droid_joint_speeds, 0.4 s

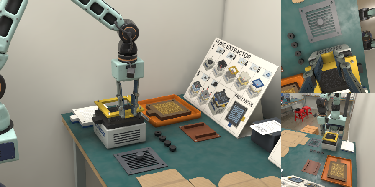R joints -13 23 -20 108 10 51 -103, 485 -29 147, 0 0 -100, -100 -1 0, 31. Torso joints 326. Base. Camera -48 -1366 806, 37 85 -38, 92 -39 1

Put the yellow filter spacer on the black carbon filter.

[0.02, 0.04, 0.02, 0.02, 0.02, -0.06, -0.02, 0.85, 0.000, 0.000, 0.000, 0.000]
